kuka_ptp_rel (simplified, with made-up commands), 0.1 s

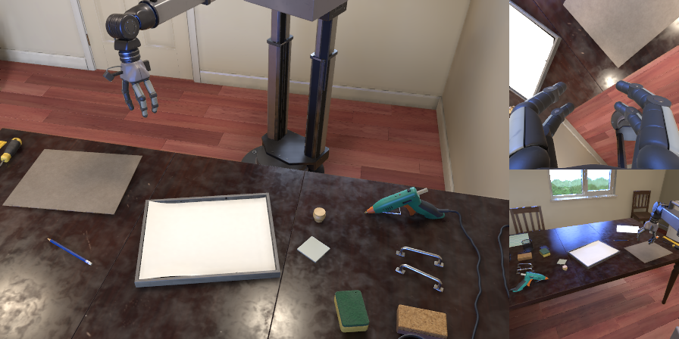R joints -4 160 206 11 -84 104, 915 101 219, 9 20 -98, -18 -96 -21, 73, tips 18 -48 147, 18 40 147, -18 40 147, -18 -41 147. Torso joints 889. Camera 1645 1136 1025, -59 -47 -66, -62 78 -1

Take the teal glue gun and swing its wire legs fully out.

PTP_REL {A1 -1.25, A2 -0.6, A3 -0.9, A4 1.70, A5 -0.05, A6 -3.26}
GRIP(58.3)
SET_thumb({thumb_x 0.0, thumb_y 2.6, thumb_z 0.0})
SET_index({index_x 0.0, index_y 3.6, index_z 0.0})
SET_middle({middle_x 0.0, middle_y 3.6, middle_z 0.0})
SET_ring({ring_x 0.0, ring_y -3.6, ring_z 0.0})
